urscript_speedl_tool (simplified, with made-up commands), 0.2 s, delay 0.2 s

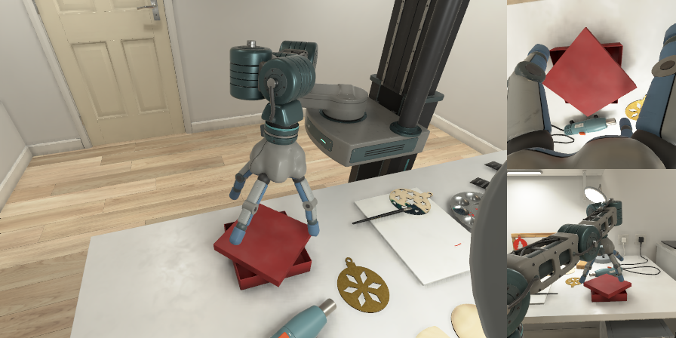R 33 416 424, -7 99 -11, 84 0 -55, 160, tips 0 -93 158, 124 0 138, 0 93 158, -124 0 138. Camera 1287, -1 59 80, 100 1 0

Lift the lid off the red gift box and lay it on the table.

speedl(in_tool([-0.024, 0.005, 0.081, -0.03, 0.17, 0.00]), a=5)
rq_move(0)
set_thumb([0.000, 0.000, 0.000])
set_index([0.000, 0.000, 0.000])
set_middle([0.000, 0.000, 0.000])
set_ring([0.000, 0.000, 0.000])
